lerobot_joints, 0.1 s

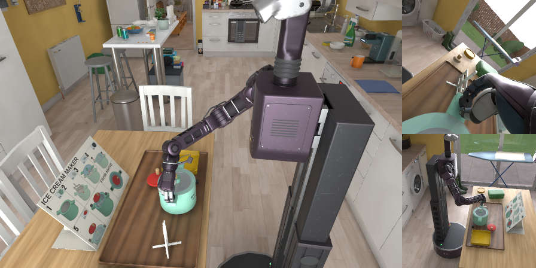R joints 34 32 -62 88 73 -55 -51, 415 -29 153, 1 0 -100, 3 100 0, 20, tips 12 23 104, 21 57 106, 5 55 105, -8 34 49, -18 33 44. Torso joints 850. Base. Camera 164 676 956, 14 -82 -56, -99 -16 -2
{"j1.pos": 34.2, "j2.pos": 31.6, "j3.pos": -62.2, "j4.pos": 88.0, "j5.pos": 73.0, "j6.pos": -55.2, "j7.pos": -51.4, "grip.pos": 25, "thumb_x.pos": 11.9, "thumb_y.pos": 23.2, "thumb_z.pos": 103.9, "index_x.pos": 20.9, "index_y.pos": 56.6, "index_z.pos": 105.6, "middle_x.pos": 5.3, "middle_y.pos": 54.7, "middle_z.pos": 105.0, "ring_x.pos": -8.0, "ring_y.pos": 33.9, "ring_z.pos": 48.9, "little_x.pos": -17.8, "little_y.pos": 33.4, "little_z.pos": 43.9, "t1.pos": 849.6, "forward.pos": 0.0, "left.pos": 0.0, "turn_left.pos": 0.0}

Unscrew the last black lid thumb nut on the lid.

{"j1.pos": 43.1, "j2.pos": 25.3, "j3.pos": -68.0, "j4.pos": 74.0, "j5.pos": 88.0, "j6.pos": -70.7, "j7.pos": -85.6, "grip.pos": 6, "thumb_x.pos": 13.2, "thumb_y.pos": 34.3, "thumb_z.pos": 101.0, "index_x.pos": 19.1, "index_y.pos": 46.2, "index_z.pos": 102.7, "middle_x.pos": 5.2, "middle_y.pos": 47.0, "middle_z.pos": 102.1, "ring_x.pos": -8.0, "ring_y.pos": 34.7, "ring_z.pos": 47.9, "little_x.pos": -17.6, "little_y.pos": 33.3, "little_z.pos": 43.8, "t1.pos": 849.9, "forward.pos": 0.0, "left.pos": -0.1, "turn_left.pos": 0.0}
